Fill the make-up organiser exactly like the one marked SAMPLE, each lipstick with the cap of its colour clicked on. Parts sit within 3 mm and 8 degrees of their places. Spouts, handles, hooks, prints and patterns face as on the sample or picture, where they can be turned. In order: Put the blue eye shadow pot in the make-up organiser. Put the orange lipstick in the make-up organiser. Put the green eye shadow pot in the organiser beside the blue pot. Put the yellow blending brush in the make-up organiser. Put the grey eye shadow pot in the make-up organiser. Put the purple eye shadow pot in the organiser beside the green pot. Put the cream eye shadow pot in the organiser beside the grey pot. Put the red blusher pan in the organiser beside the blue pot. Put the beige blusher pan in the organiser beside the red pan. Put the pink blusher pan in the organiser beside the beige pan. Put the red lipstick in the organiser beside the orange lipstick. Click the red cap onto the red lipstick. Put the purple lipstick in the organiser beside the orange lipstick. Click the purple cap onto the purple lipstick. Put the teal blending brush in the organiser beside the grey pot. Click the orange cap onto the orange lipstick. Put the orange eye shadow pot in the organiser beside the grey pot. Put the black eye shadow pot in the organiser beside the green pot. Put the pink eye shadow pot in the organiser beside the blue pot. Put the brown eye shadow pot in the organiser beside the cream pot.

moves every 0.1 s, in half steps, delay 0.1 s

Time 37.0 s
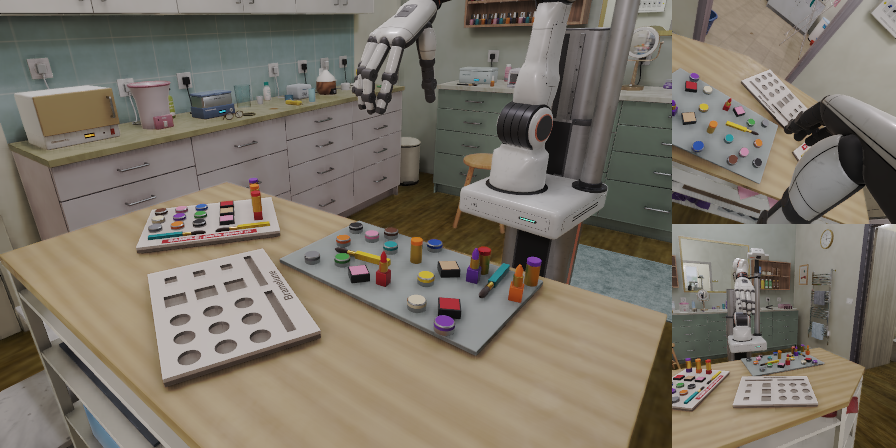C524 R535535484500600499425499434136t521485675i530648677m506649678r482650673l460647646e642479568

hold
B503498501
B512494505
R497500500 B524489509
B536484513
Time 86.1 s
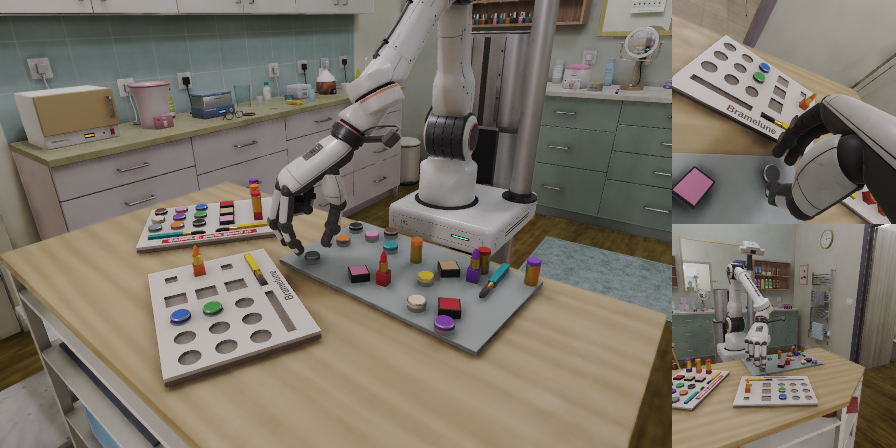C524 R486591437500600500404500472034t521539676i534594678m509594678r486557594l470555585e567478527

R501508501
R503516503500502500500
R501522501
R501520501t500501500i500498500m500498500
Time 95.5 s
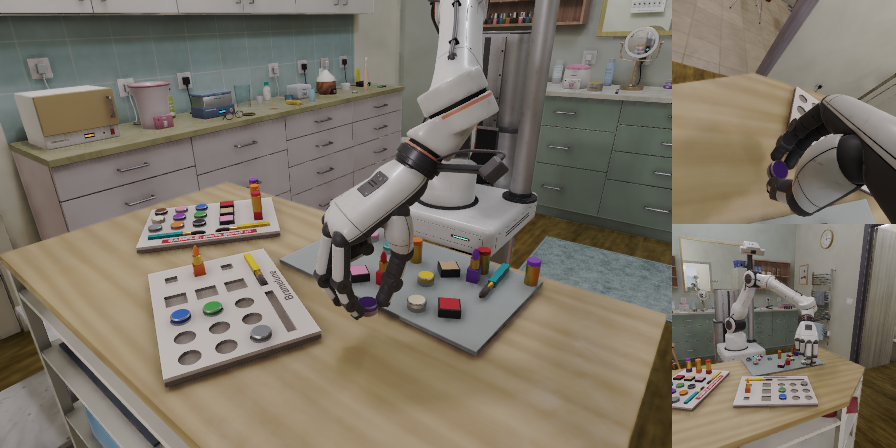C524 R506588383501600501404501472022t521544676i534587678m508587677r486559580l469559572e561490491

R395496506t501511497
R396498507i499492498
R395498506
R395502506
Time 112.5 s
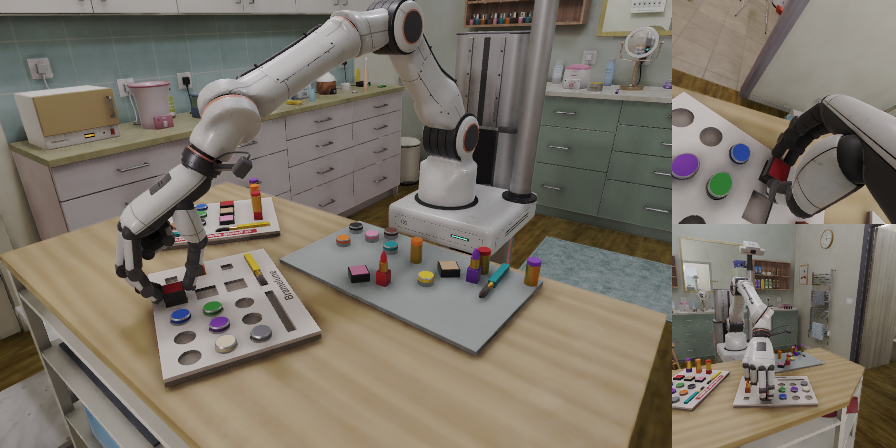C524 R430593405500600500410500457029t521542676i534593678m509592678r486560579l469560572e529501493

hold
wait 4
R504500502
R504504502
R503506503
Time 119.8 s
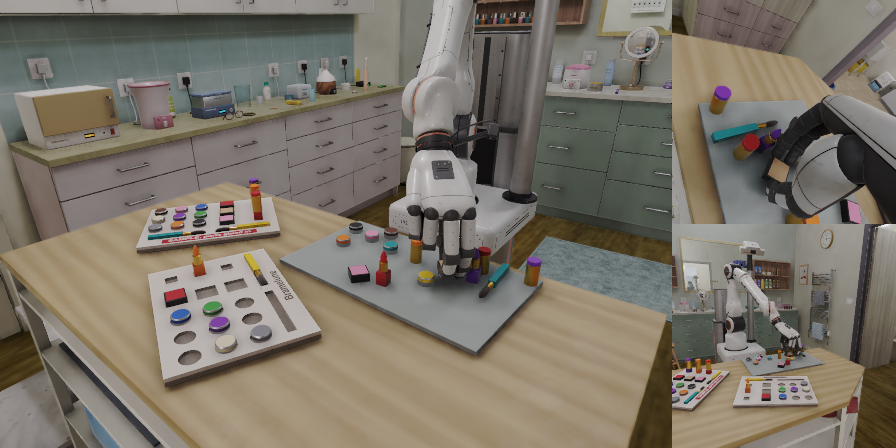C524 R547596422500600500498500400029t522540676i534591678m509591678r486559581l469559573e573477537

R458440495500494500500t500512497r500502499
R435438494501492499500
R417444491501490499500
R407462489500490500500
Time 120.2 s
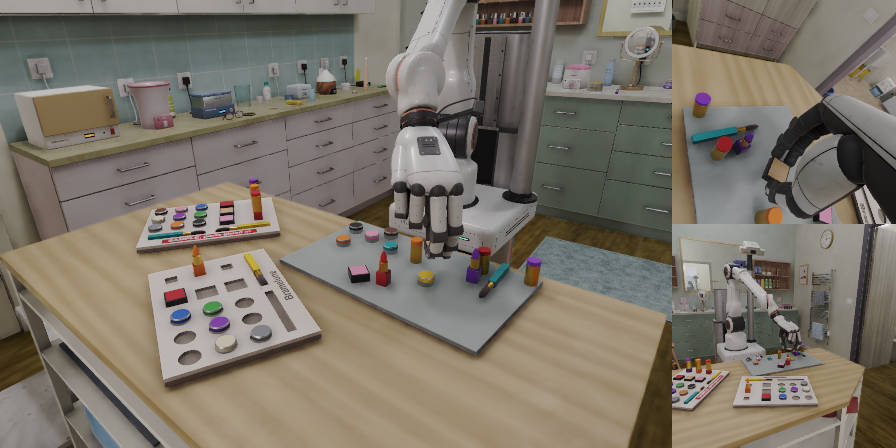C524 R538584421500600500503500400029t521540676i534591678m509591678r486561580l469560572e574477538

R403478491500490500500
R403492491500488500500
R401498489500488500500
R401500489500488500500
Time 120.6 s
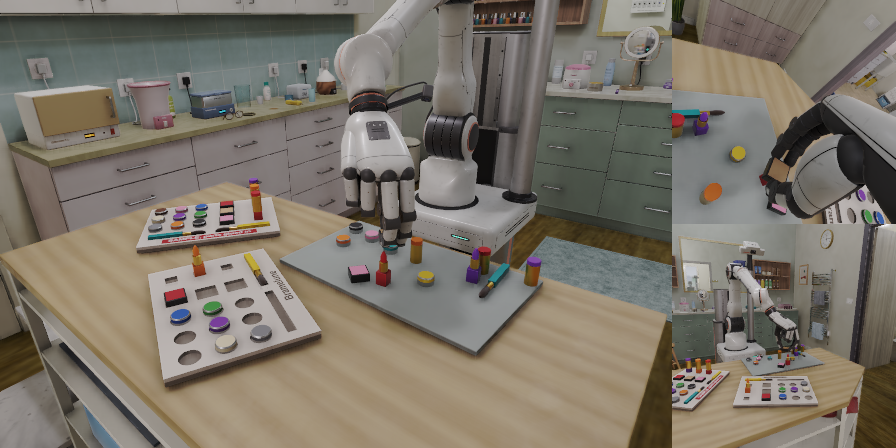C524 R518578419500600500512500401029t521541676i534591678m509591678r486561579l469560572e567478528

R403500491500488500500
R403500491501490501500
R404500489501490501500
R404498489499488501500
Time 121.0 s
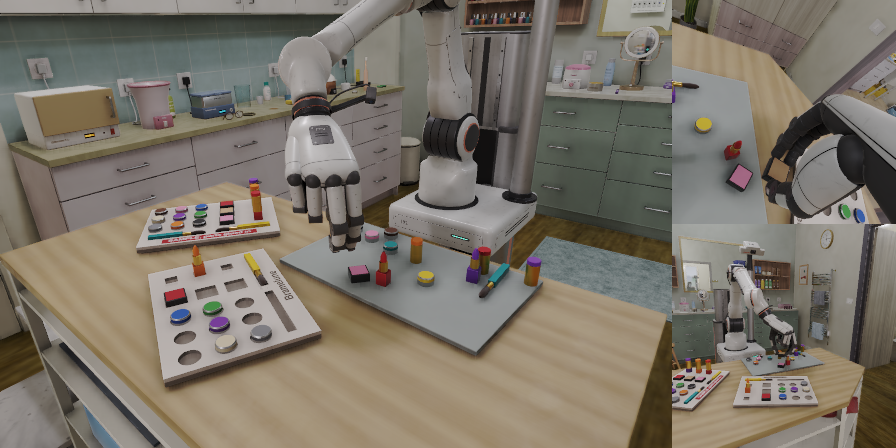C524 R496578416501600500521500402029t521541676i534591678m509591678r486561579l469560572e553482516

R406500491499488501500
R404500492499488501500
R404508492499488501500
R406516491500490500500
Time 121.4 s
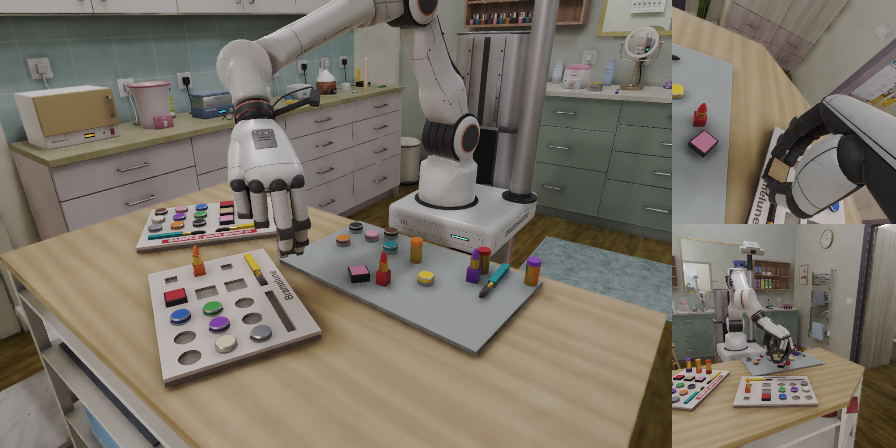C524 R475579414501600500530500405029t521541676i534591678m509591678r486561579l469560572e537490507

R404530489500490500500
R404544489500490503500
R414548491500490503500
R430542493499492501500
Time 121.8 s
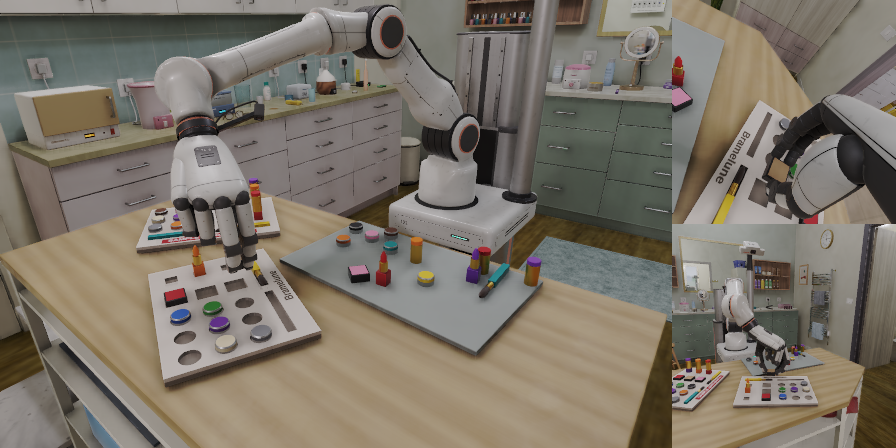C524 R454585411501600501538500408029t521541676i534591678m509591678r486561579l469560572e519506498

R451534496499494501500
R472522498
R490508498
R499500499
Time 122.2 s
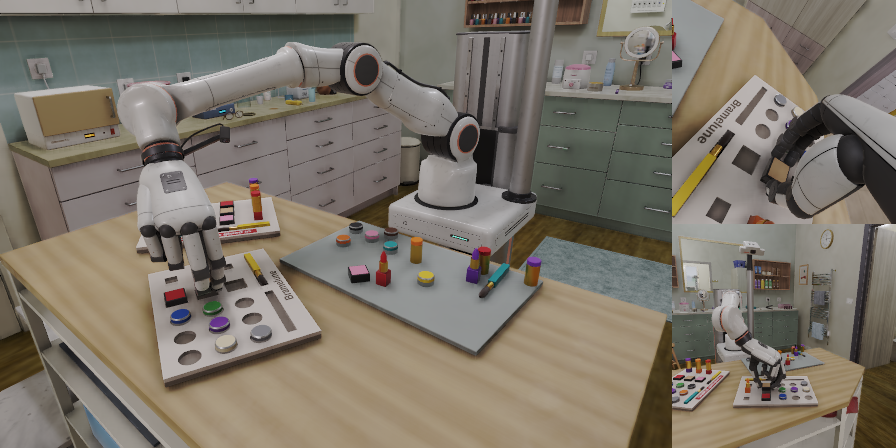C524 R442593410501600500543500410029t521541676i534591678m509591678r486561579l469560572e509521494

hold
hold
hold
hold
hold
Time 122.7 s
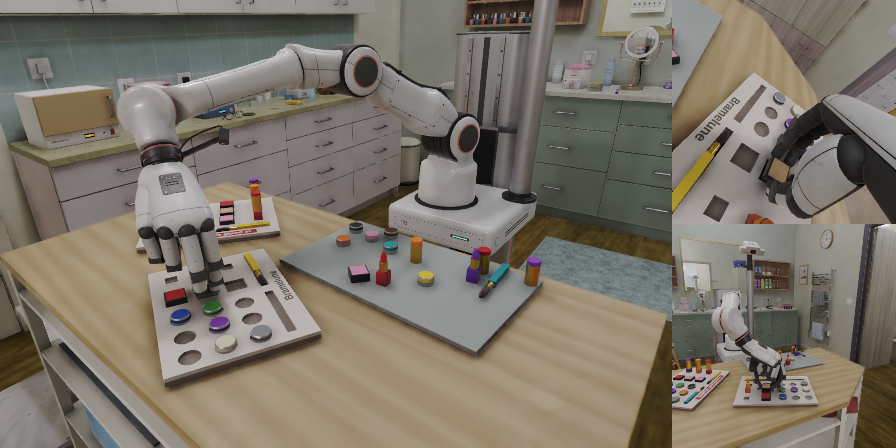C524 R441593410500600500543500410029t521541676i534591678m509591678r486561579l469560572e508521494

hold
R503496500
hold
R501498501
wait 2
R501500501
R503504503
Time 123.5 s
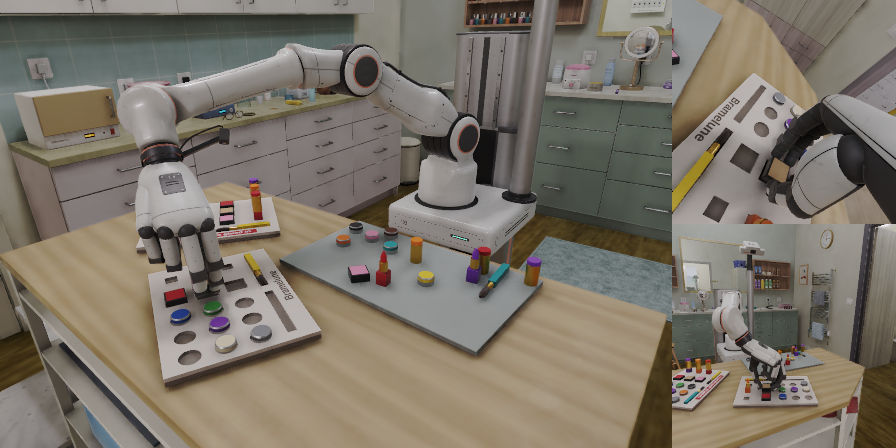C524 R441593410500600500543500410029t521541676i534591678m509591678r486561579l469560572e509521494

R503506503t501511497i499494498
R501506501
R501504501
R501504501t501509498i499496499m500496499
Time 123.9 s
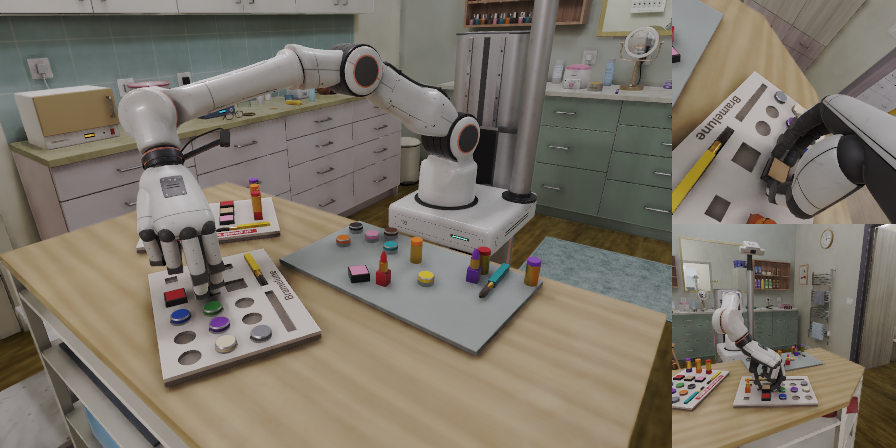C524 R441595410500600500543500410029t521540676i534591678m509591678r486561579l469560572e509521494

R501502501t500503500i500499500m500499500
Rt500499500i500501500m500501500
Rt500499500i500501500m500501500
Rt500498500i500502500m500502500
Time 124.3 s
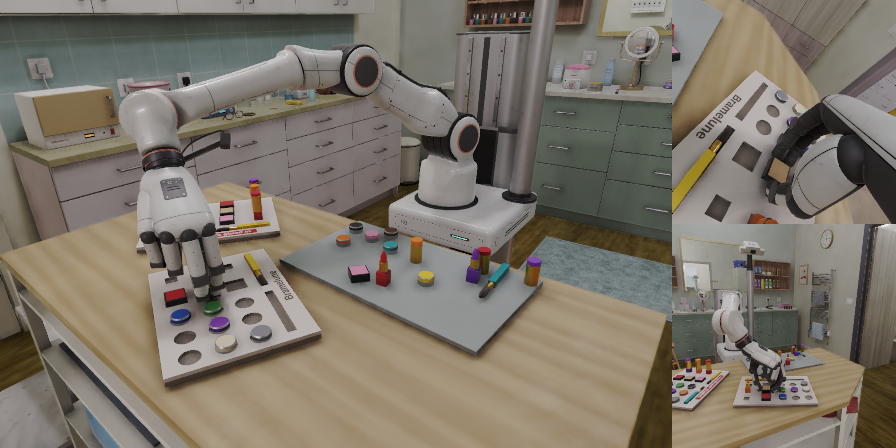C524 R442595410500600500543500410031t521539676i534592678m509592678r486561579l469560572e508521494

Rt500498500i500502500m500503500
Rt500497500i500503500m500504500
R503494500t500498500i500503500
R506486500i500503500m500503500
R517476504m500502500r500499502l500499502
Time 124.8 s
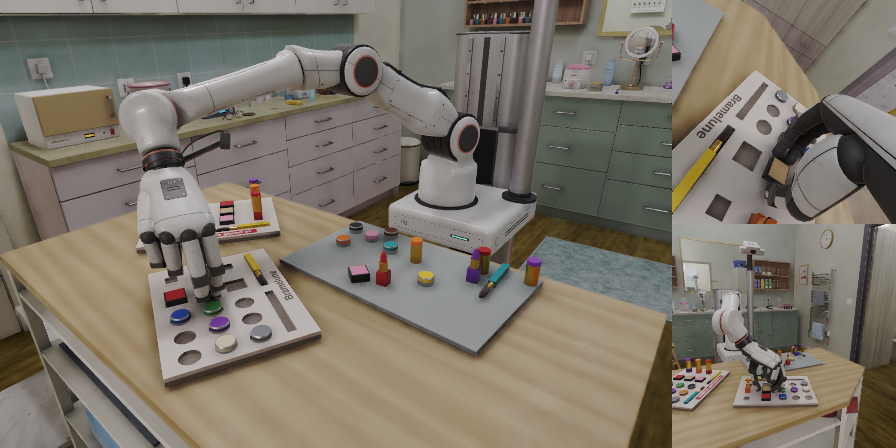C524 R442595410500600500543500410038t521536676i534595678m509595678r486561579l469560572e508521494

R534474507500504500500i500501500r500496505l501498505
R558482510500508500500r500497509l502496506
R576492513500508500500r500500506l500499505
R588496515499510501500r500500504l500500505
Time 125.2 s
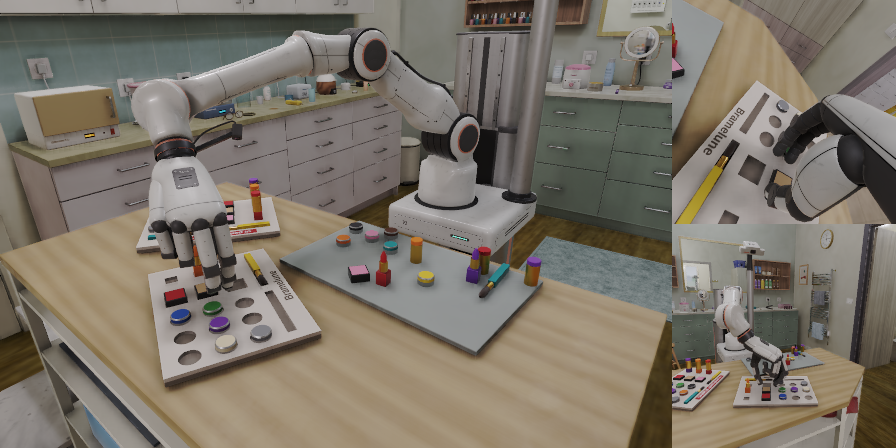C524 R449591411500600500540500408040t521536676i534597678m509597678r486558585l469557577e515511496

R595496516500512500500r500500503l500500504
R600496518500512500500r500500503
R600498518500510500500r500500503l501500502
R600498518501510499500r500500503l501500502
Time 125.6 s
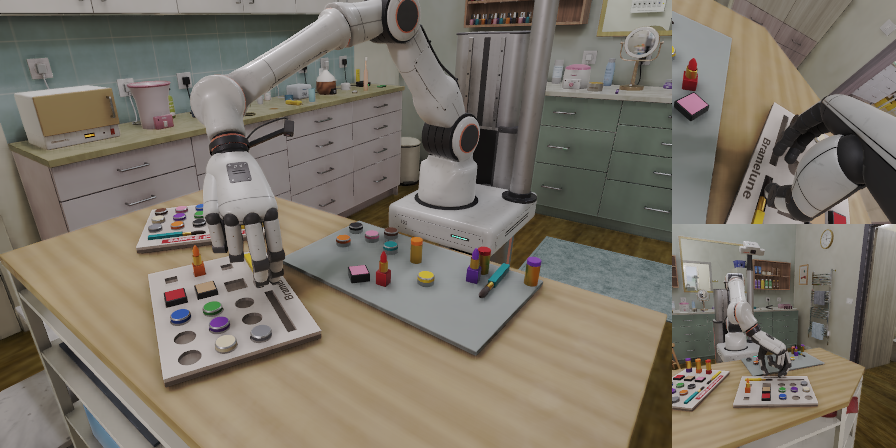C524 R469591414500600499531500405040t521536676i534597678m509597678r486558590l469556582e531494504

R601498517501512499500
R600498518501512499500r500499502l500499501
R597498518500510497500
R586498515499508499500
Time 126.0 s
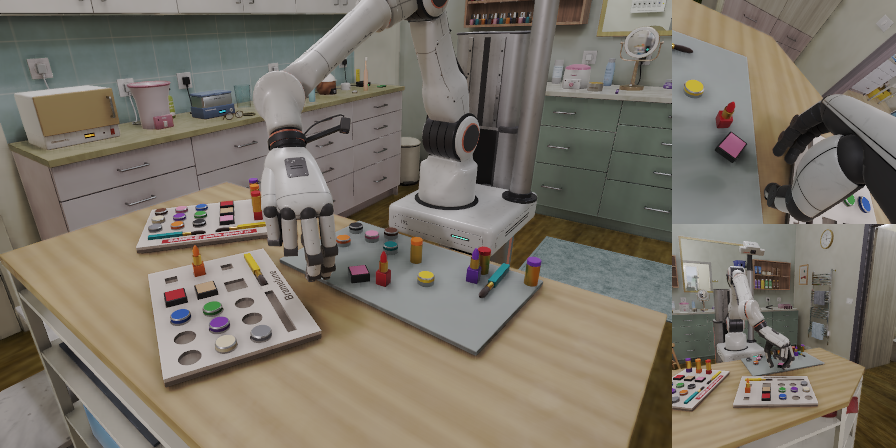C524 R490591418499600500523500403040t521536676i534597678m509597678r486558593l470556584e547484512

R570498512500508500500
R546498510
R524498506501502499500
R507498502
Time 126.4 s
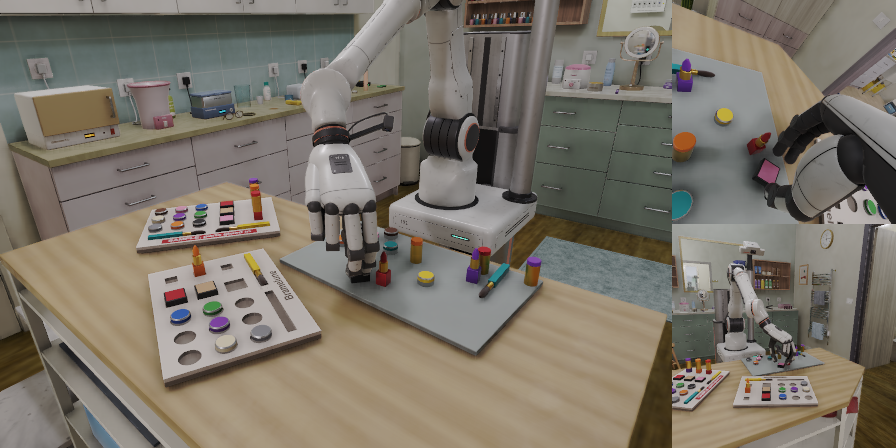C524 R506591420499600500517500401040t521536676i534597678m509597678r486557594l469555584e557480519

hold
hold
R500500503
hold
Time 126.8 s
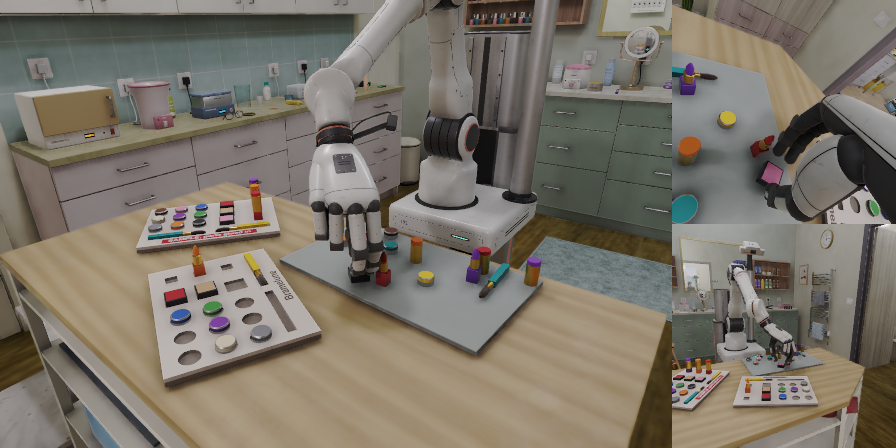C524 R507591420500600500516500401040t521536676i534597678m509597678r486557594l469555584e558480519

R500506503
R500514503
R500520503
R501520501t500502500i500498500m500498500
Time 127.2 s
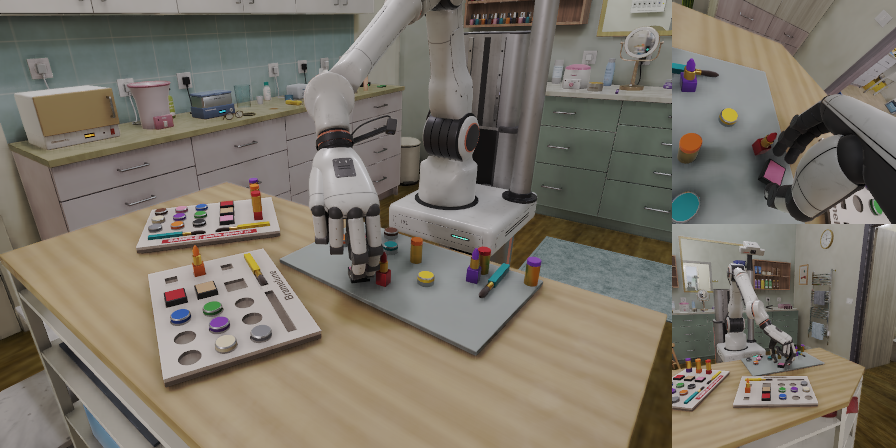C524 R507594420500600501517501401040t521536676i534597678m509597678r486557594l469555584e557480519

R501516501t500504500i500495500m500495500
R501508501t500504500m500495500
Rt500504500i500495500m500495500
Rt500499500i500499500m500495500
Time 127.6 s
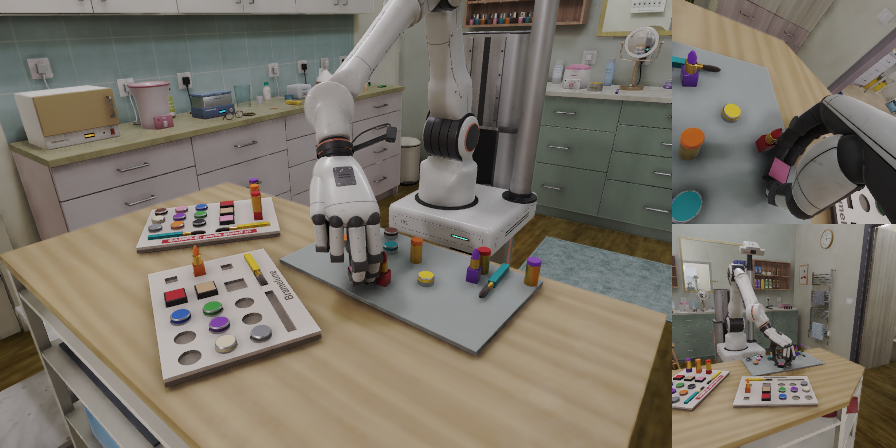C524 R507597420500600500516500401032t521539677i534592678m509593678r486557594l469555584e556481518

Rt500503499i500499499m500498499r500500499
R500500503t501509498i499497499m500497498r500500496l501501497
Rt501513497i499495499m500497498l501501496
Rr500500496
R500498500i499494498m499495498r500500496l501501496
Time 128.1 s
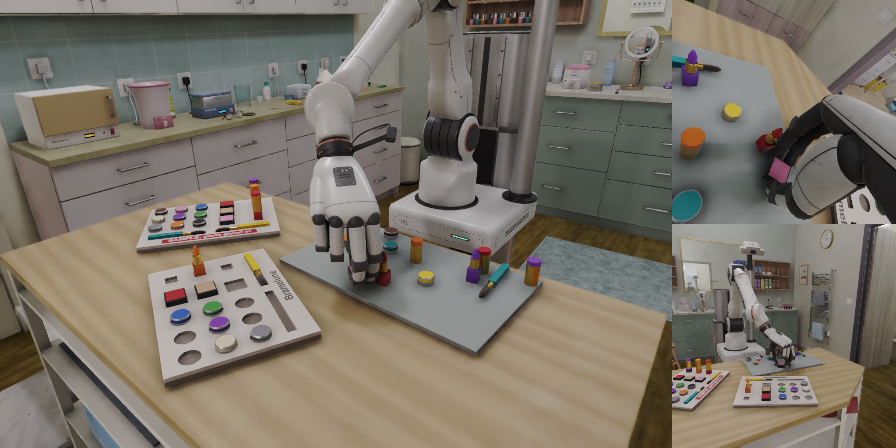C524 R507597420500600500517500401030t521540676i533592678m509592678r486557591l470556582e556481518

R500490500r500500496
R496482501i499494499r500501496l501501497
R482474500499498499500r500501496l500501497
R460472498499494499500
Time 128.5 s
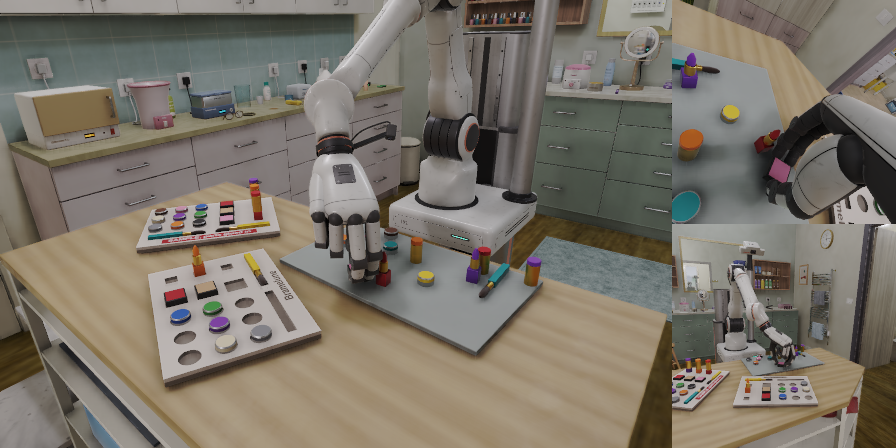C524 R506595420500600500517500401030t521541676i533591678m508591677r486557586l470557578e556481518

R434480495500490500500r499501496l500501497
R410492492500486500500
R396500492500486500500r499501497l500501497
R390500491500486500500
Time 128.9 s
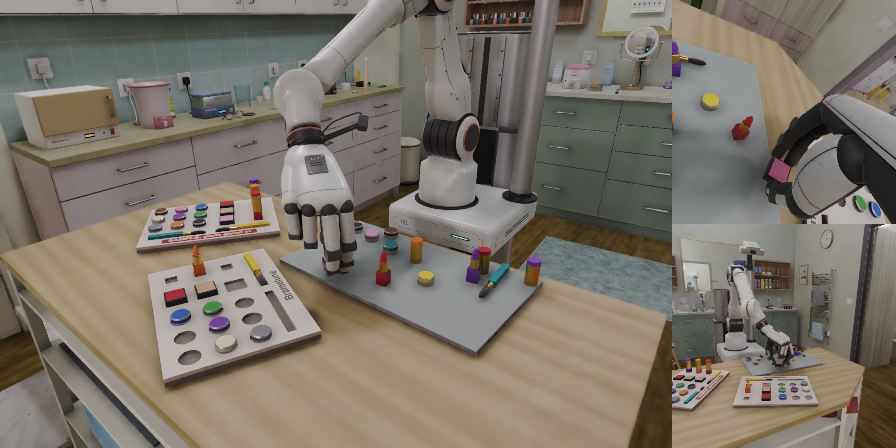C524 R493591419500600500524500403030t521541676i533591678m508591677r486558582l470559574e548484513

R393498491500484500500r500502499
R396498492500484500500
R398500492499486501500
R410502492499488501500r500502499
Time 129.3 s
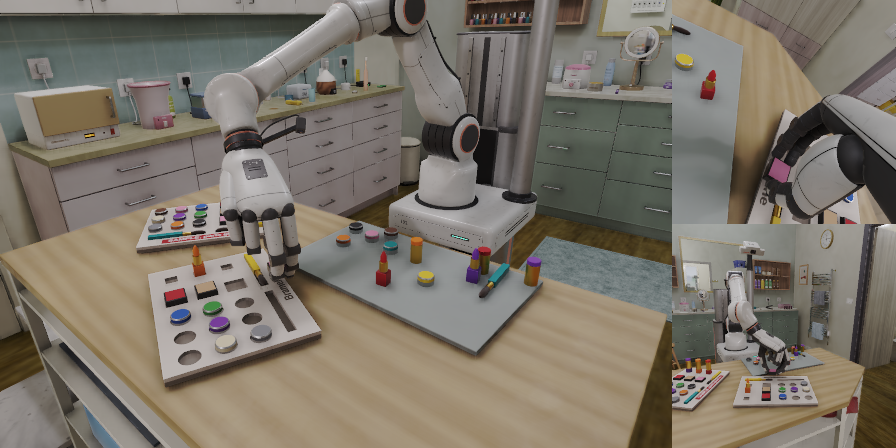C524 R469591416501600500536500407030t521541676i533591678m508591677r486560580l469559572e530495504

R434504495500490503500
R459508496500494503500
R482508498
R494506500
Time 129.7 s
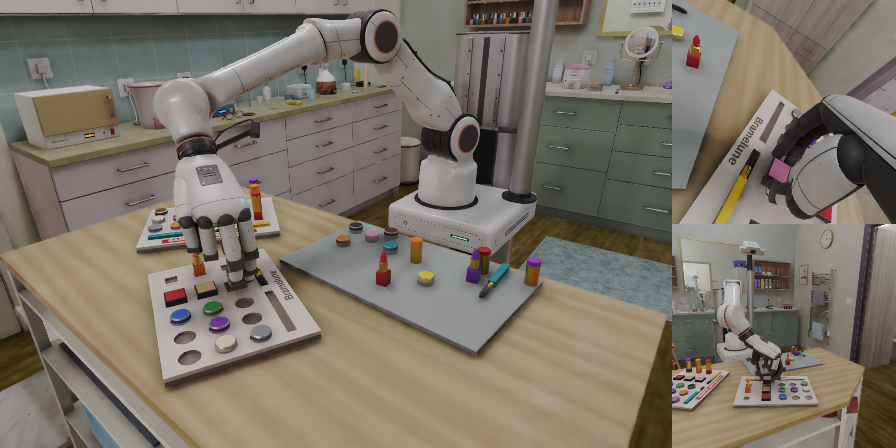C524 R454592415501600500543500410030t521541676i533591678m508591677r486561579l469559572e518506499

hold
hold
hold
R504502502
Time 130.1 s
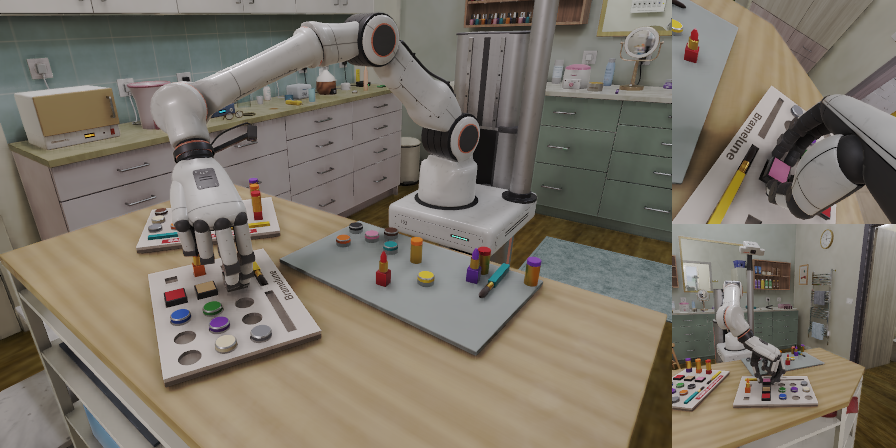C524 R453593415500600500543500410030t521541676i533591678m508591677r486561579l469559572e518507499

R505504503
R503504503
R501504501
R501504501
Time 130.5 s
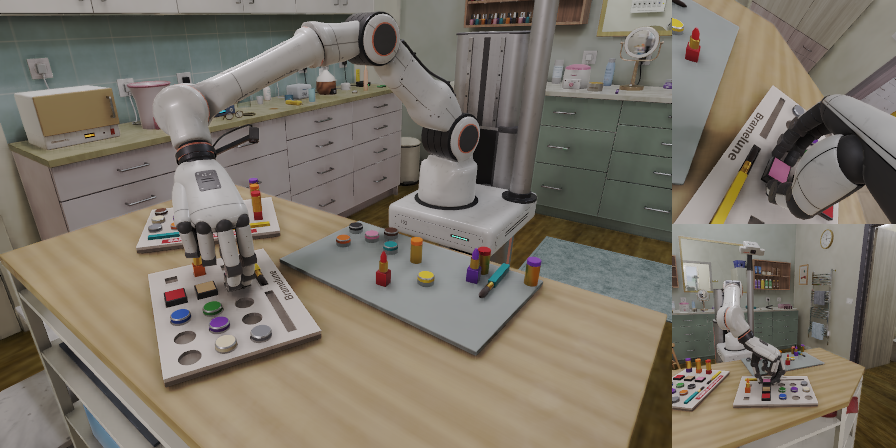C524 R453594415500600500543500410030t521541676i533591678m508591677r486561579l469559572e518507499

R501504501t500508498i500495498m500496499
R501502501t500503500i500498500m500499500
Rt500499500i500501500m500501500
R501500501i500502500m500501500
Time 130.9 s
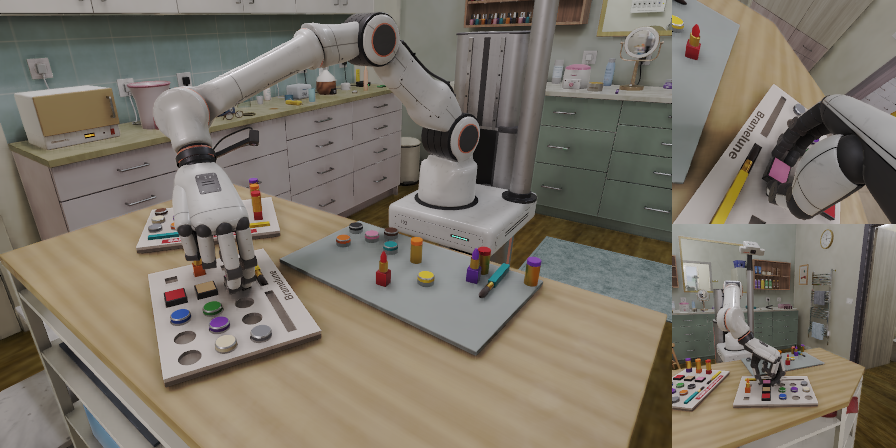C524 R453595415500600500543500410030t521540676i534591678m509592678r486561579l469559572e518507499

Rt501499500i500503500m500502500
R501500501t501498500i500503501m500503500
R501498501i500503501
R501490501
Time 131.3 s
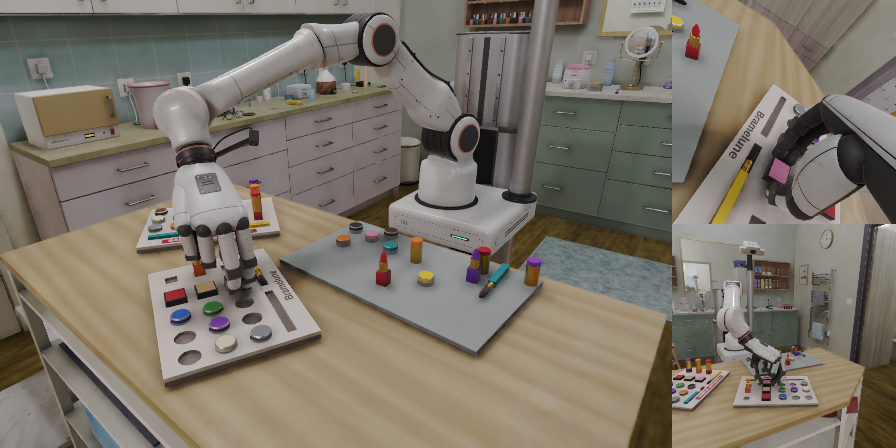C524 R453595415500600500543500410034t521538676i533593678m509594678r486561579l469559572e518507499

R507476502t500501500i500503500
R523452501500498500500t500501500i500503500r500499502l500499502
R543436499500496500500t500503500i500495499m500498500r500496515l501496513
R569436499500494500500t500505500m500496500r500496514
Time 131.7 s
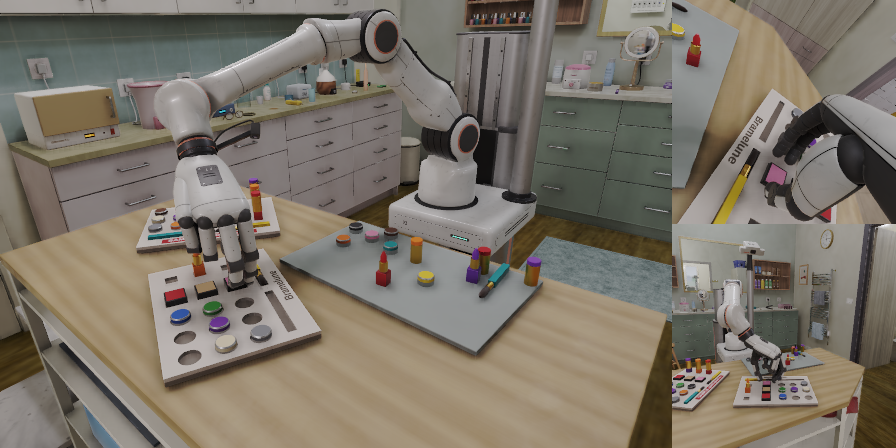C524 R455591415500600500543500410037t521537676i533596678m509595678r486561580l469559572e520505500

R592450501500492500500t499500500i500499499m501500500
R605470500501492499500t500504500i500499500m500499500r500500501l500500501
R609486499501490499500t500501500m500498500r500500501l501500500
R610496500501490499500t500502500i500499500m500498500r499500500
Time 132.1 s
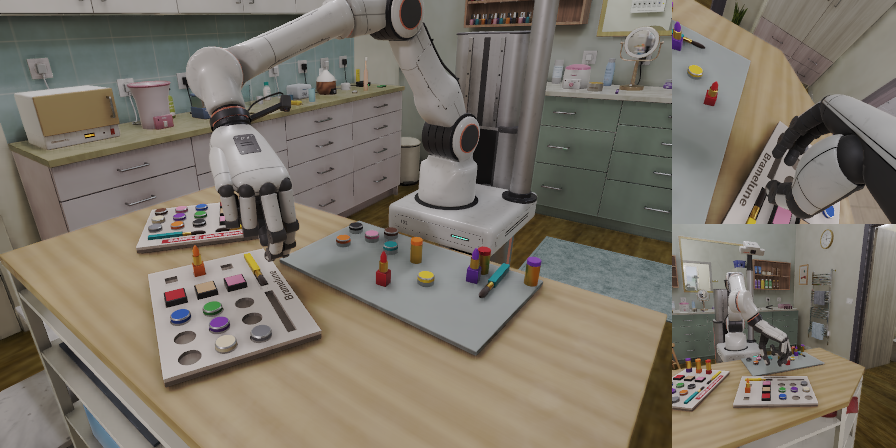C524 R474580415499600500548500412032t521540676i533593678m509594678r486557593l470555584e532493504

R610498500500490497500t501507498i500497499m500496499r500500497l500501497
R610498500500490497500t500501500i500499500m500499500r499500500l500501500
R606498501500490497500t500504499i500498500m500498499r500500499l500500499
R596498500500492497500t500507499i500497500m500497499r500501496l500500497
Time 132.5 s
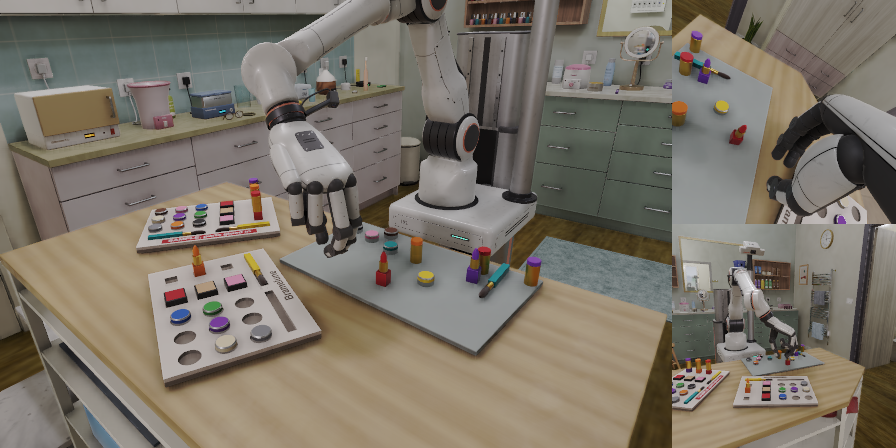C524 R497580414499600500554500416023t522546675i533590677m509590677r486557592l470556583e545486509

R579500501500494500500t500497501i500501501m500501501r500500501l500499501
R552500501499496499500l500500502
R528498502500498497500i500502500r500500503
Rr500500501l501500501
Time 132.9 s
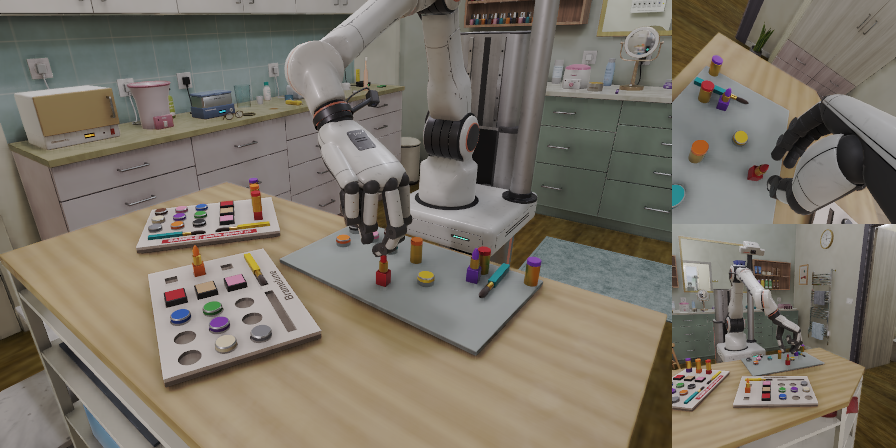C524 R515580414499600500558500419024t522544676i533590678m509590678r486557593l469555584e554482513

R501498501
hold
hold
R499508501500498500500
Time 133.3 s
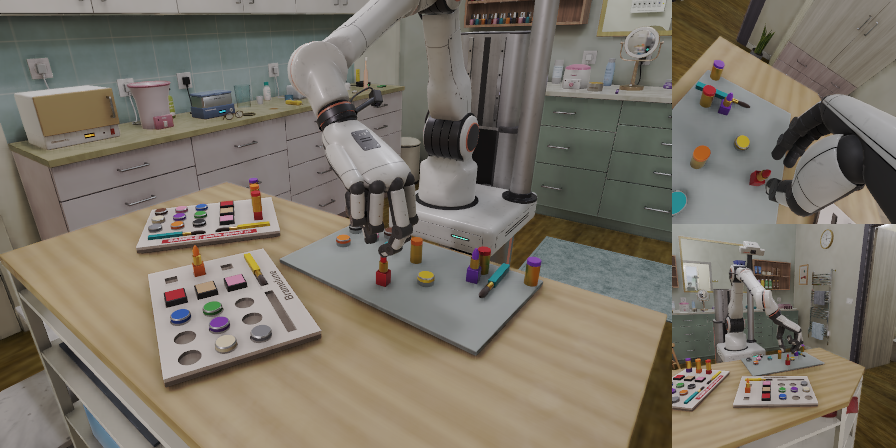C524 R516580414500600500558500419027t522542677i533590678m509591678r486557594l470555585e554482513

R499520501
R501536501
R501548501
R501550501
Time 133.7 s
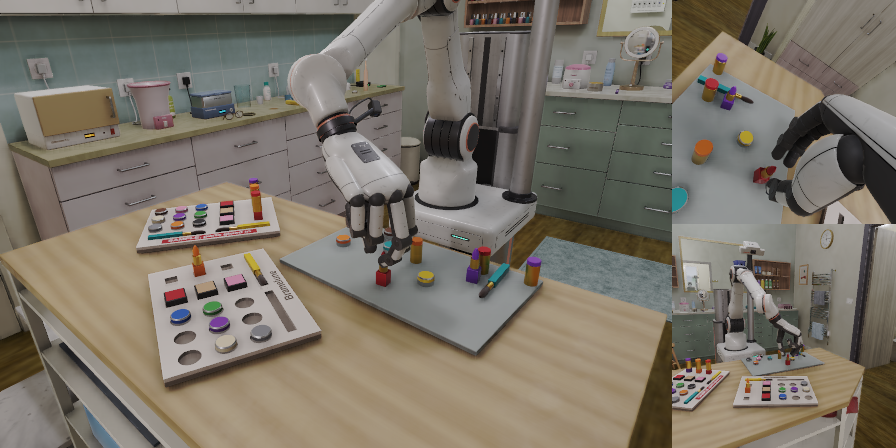C524 R516586414500600501559501419027t522542677i533590678m509591678r486557594l470555585e553483511

R500546503t500503500i500498500m500497500
R500532503t500506500i500493500m500495500
R500518503i500496500m500494500
Rt500505500i500496500m500494500
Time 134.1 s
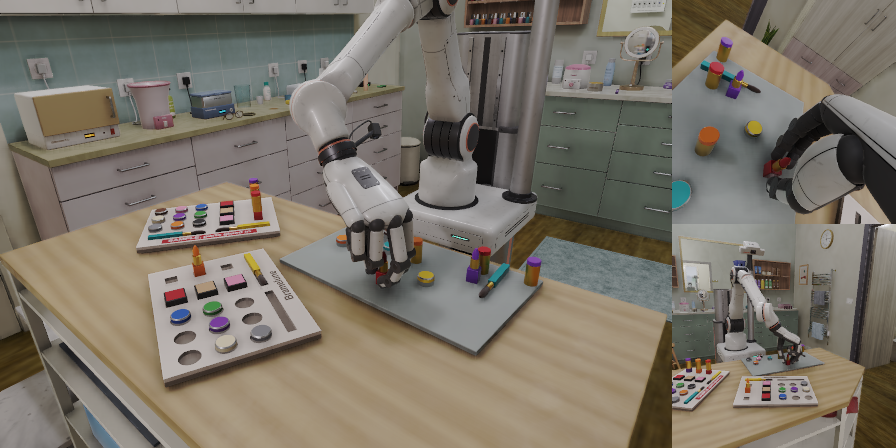C524 R516595414500600501559501419019t522546677i534586678m509587678r486557594l470555585e550485508

Rt500505500i500496500m500495500
Rt500504499i500498500m500499499r500500499l500500499
Rt501508497i499496498m500499498r500500496l500501497
Rt501511496i499495498m500497498l501501496
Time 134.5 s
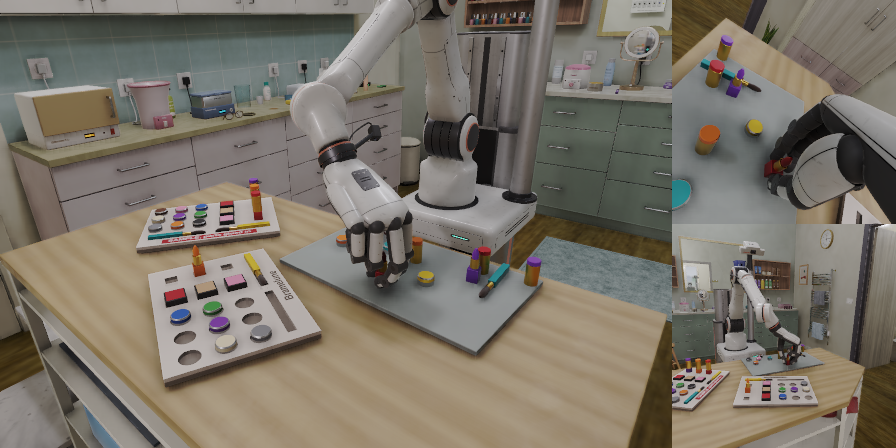C524 R516595414500600501559500419013t521549677i534585678m509582678r486557593l470555584e550485508

Ri499494498r500500496l501501496
Ri499491498m500497499r500500496l501501496
R500488503t502508498r500501496
R496476504t503508498r500501496l500501497
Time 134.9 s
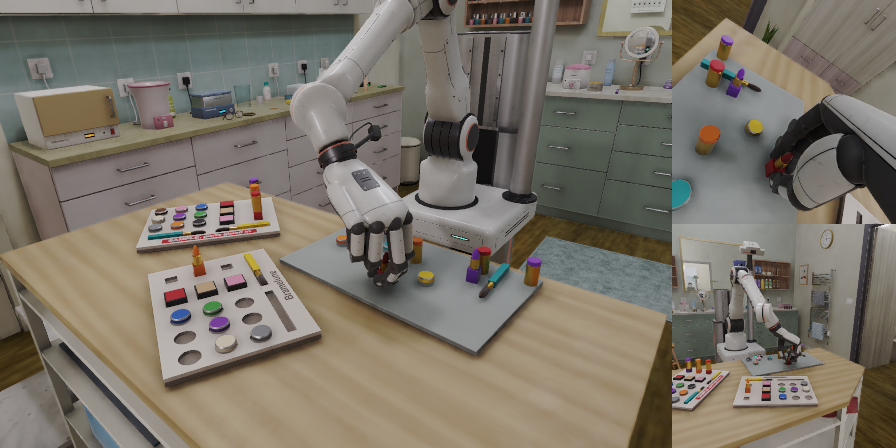C524 R516595414500600501559501419009t520552675i534586678m509579676r486557587l470557579e550485508

R480464507499504499500i498490497m500499500r500501496l500501497
R461460511499510499500
R434470519500518500500t503509498m500499500r500501496l500501497
R414486524501522501500
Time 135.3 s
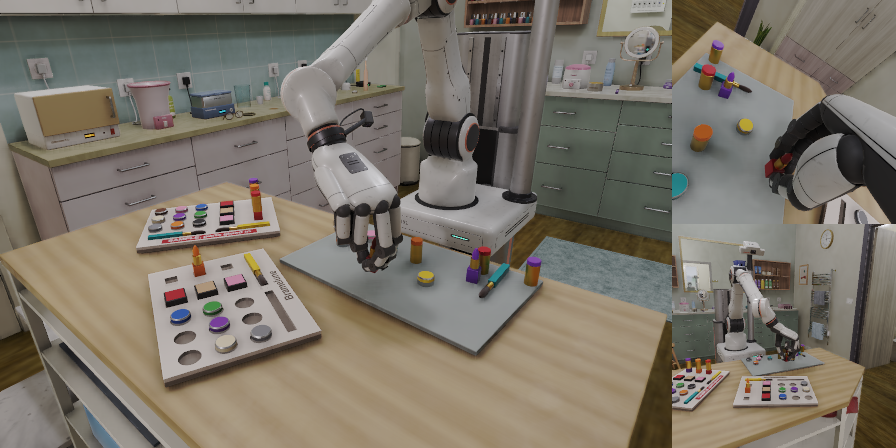C524 R510588415500600500555500416009t521552676i535585679m509578676r486558583l469558575e550484510

R402496526500526500500
R397498526500526500500t504510498i498490497m500499500r499502498l500501499
R395500527501528501500
R398500527500528503500
